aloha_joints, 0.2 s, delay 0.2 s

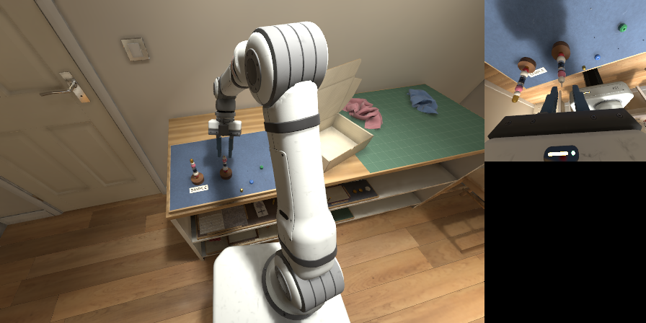R joints -16 28 100 13 80 21, 464 167 943, -49 9 -87, -18 -98 0, 29. Torso joints 429. Camera 1 144 1456, 63 -6 -77, -9 -100 0
[-0.281, 0.485, 1.753, 0.225, 1.388, 0.362, 0.26, 0.429]

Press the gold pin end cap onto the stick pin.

[-0.242, 0.412, 1.962, 0.214, 1.262, 0.303, 0.26, 0.429]
